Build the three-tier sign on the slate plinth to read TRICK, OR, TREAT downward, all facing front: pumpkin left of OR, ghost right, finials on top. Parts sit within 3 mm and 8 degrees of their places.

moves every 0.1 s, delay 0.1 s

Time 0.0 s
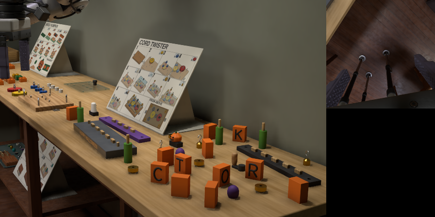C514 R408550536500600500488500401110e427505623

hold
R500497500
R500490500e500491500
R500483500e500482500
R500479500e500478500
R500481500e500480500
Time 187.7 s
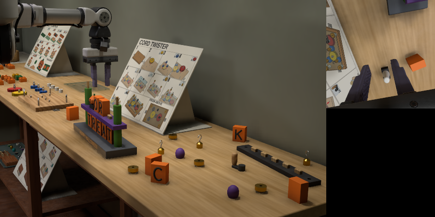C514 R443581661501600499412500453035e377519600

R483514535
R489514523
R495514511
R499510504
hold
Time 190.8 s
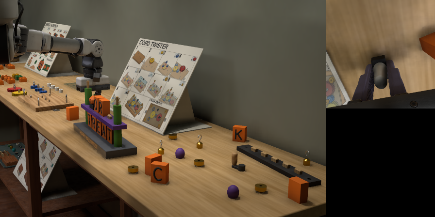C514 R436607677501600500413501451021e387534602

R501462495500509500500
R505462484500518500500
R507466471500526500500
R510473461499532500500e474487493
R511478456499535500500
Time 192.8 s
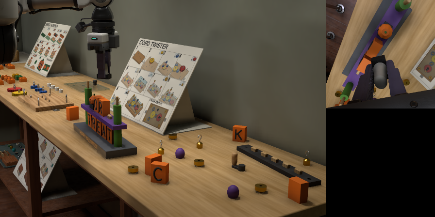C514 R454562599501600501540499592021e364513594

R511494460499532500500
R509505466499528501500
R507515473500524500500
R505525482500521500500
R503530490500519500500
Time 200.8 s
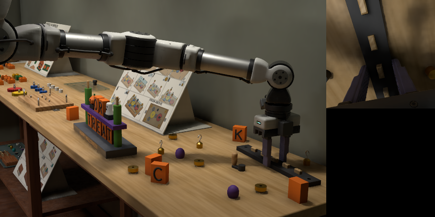C514 R569610543500600499592501540039e481537556

R498467501
R494461503
R482462508
R467469514
R453476521e459490550
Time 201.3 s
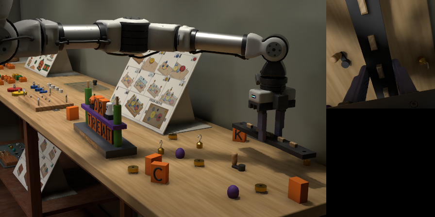C514 R563592545501600499592500540039e477529563

R445481524
R443484525
R442485525500499501500
R442486525
R442486526
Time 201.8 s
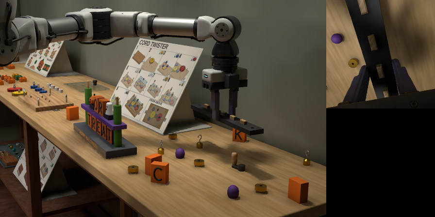C514 R534582559501600500591499540039e452523589

R442486526
R442485525
R442485525499499501500
R442486525e439498512
R443486526
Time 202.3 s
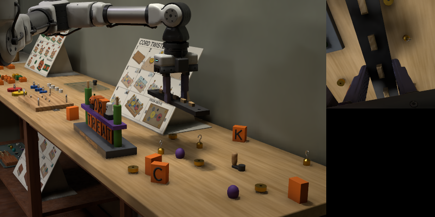C514 R502574573501600500591499541039e420518601

R443486525
R442486525500499501500
R442486525
R443486525
R446488525
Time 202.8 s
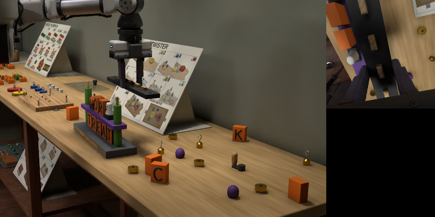C514 R471566586501600500591499542039e386516602

R454492521
R464498516
R478504510
R490508505
R498506502
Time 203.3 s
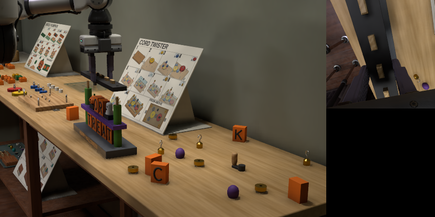C514 R452565595501600500591499542039e363517595

R500502500
hold
hold
R500506500
R501513500
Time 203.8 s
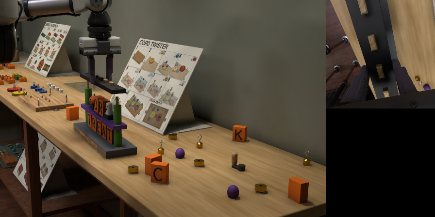C514 R452566595501600500591499542039e362518594

R500515501501500500500
R500514501
R500514500
R500512499e498510500
R500507500
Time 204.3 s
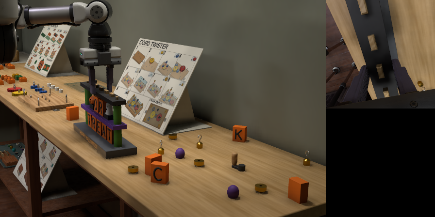C514 R452574595501600501591499542039e362522595

R500502500
hold
hold
R500502500500500500514
hold
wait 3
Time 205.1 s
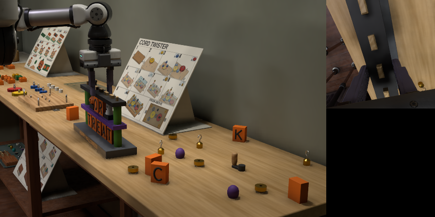C514 R452575595501600501591499542047e362523595

hold
R500495500
R500486500
R499479503500497500500
R496475507500492500500
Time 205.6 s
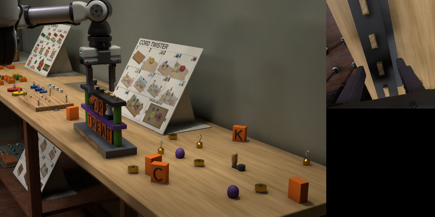C514 R452571595501600501590499543053e362522594

R491478517500486500481
R484486530500481500500
R479494540500475500500
R476500546500469500500
R475504548500466500500
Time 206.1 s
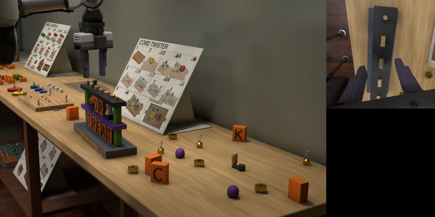C514 R444563610500600501570499572041e358517592

R475506547500465500500
R475506546500465500500
R476505546501465500500
R476506546501465500500
R477506545501465500500
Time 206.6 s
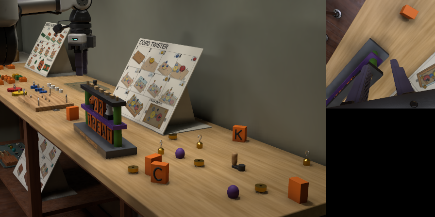C514 R431566636501600500510500599034e354517590

R479509542501468500500
R481512537501472500500
R484519531500475500500
R488525525501478500500
R492531518501480500500
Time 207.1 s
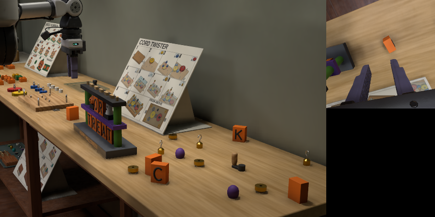C514 R421573656501600499456501590034e357519592

R495534511501482500500e501522502
R497532506501486500500e501520502
R500523502500492500500
R500513500500497500500
R500504500
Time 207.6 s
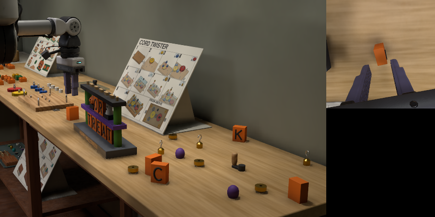C514 R419588660501600500435501576034e359528593

hold
hold
hold
R500508500
R500517500
R501528500
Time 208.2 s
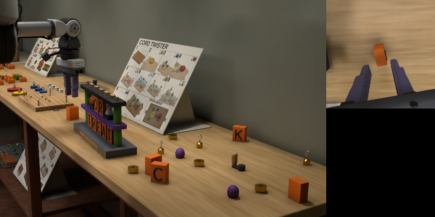C514 R419590660501600500435501576034e359529593

R501534500500499500500
R500529500
R500518500
R500508500
hold
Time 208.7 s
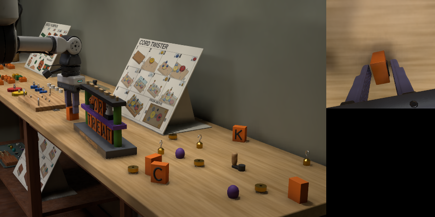C514 R419604661501600500434501575034e360536593

hold
R500500500500500500466
hold
hold
hold
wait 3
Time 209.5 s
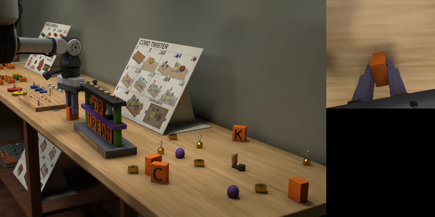C514 R419605661501600500434501575021e360536593

hold
R500492500
R500482500
R500468499500497500500
R501459498500494500500
R503456493500488500500
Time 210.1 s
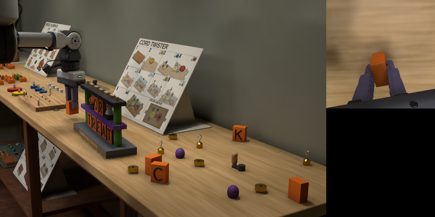C514 R419597660501600500433501574021e359532593

R506458488500482500500
R510461481499478500500
R514465474499475500500
R518469468500472500500
R520471463500470500500
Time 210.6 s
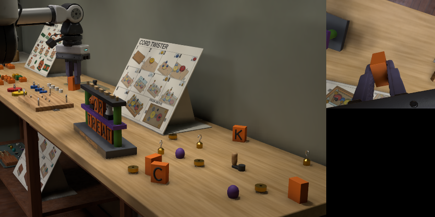C514 R423575652501600501412501547021e356520591

R521472461499469500500e497485496
R522473461499469500500
R522474461499470500500
R521476461500472499500
R519483465500477499500
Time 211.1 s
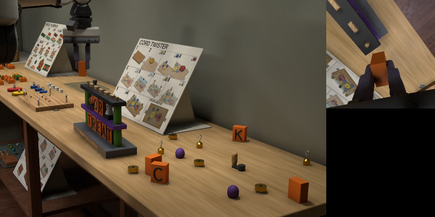C514 R434560631500600501400500491021e355511589

R516491471499482500500
R513501478499487500500
R509510485499491500500
R504514492499494499500
R501513497500496499500
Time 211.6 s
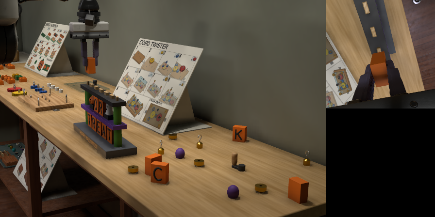C514 R442557616500600500408500461021e356506589

R500508500
hold
hold
hold
R500505500500500501500
